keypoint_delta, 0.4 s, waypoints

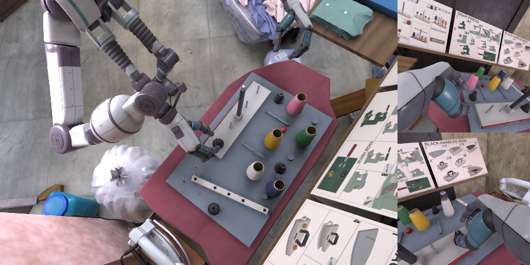R -20 845 273, 63 77 9, 17 -2 -98, 39, tips 22 28 153, 34 87 155, 9 88 155. L 251 796 595, -41 66 -63, -84 0 55, 38, tips 21 -29 153, 33 -87 155, 9 -87 154. Base. Camera 1736, -7 94 34, 100 8 0

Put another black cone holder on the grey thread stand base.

R466497356514498483495499472t500500500i500500500m500500500 L500500500504500497496500502 B500500500
